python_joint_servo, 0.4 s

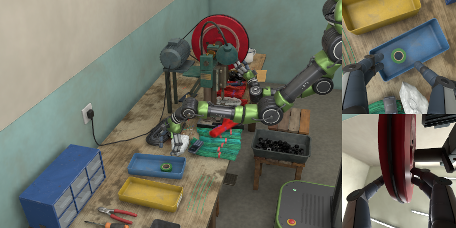R joints -10 -3 87 -115 -81 54, 558 -294 266, 65 -30 70, 21 95 22, 50, tips 0 -34 145, 12 34 146, -12 34 146. L joints 12 33 64 10 -53 132, 751 392 85, 17 36 -92, 91 -42 0, 65, tips 0 42 145, 12 -40 147, -12 -41 147. Torso joints 592. Camera 217 1625 1085, 32 -79 -52, -94 -34 -6
right.servo_j([-0.177, -0.059, 1.518, -2.004, -1.408, 0.938])
right.gripper.move(0.050)
right.move_thumb(0.000, -0.034, 0.145)
right.move_index(0.012, 0.034, 0.146)
right.move_middle(-0.012, 0.034, 0.146)
left.servo_j([0.210, 0.576, 1.124, 0.181, -0.926, 2.303])
left.gripper.move(0.065)
left.move_thumb(0.000, 0.042, 0.145)
left.move_index(0.012, -0.040, 0.147)
left.move_middle(-0.012, -0.041, 0.147)
torso.move(0.592)

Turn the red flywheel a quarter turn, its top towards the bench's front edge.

right.servo_j([-0.194, -0.113, 1.591, -1.977, -1.408, 0.879])
right.gripper.move(0.065)
right.move_thumb(0.000, -0.042, 0.145)
right.move_index(0.012, 0.040, 0.146)
right.move_middle(-0.012, 0.040, 0.146)
left.servo_j([0.210, 0.575, 1.127, 0.181, -0.927, 2.303])
left.gripper.move(0.066)
left.move_index(0.012, -0.041, 0.147)
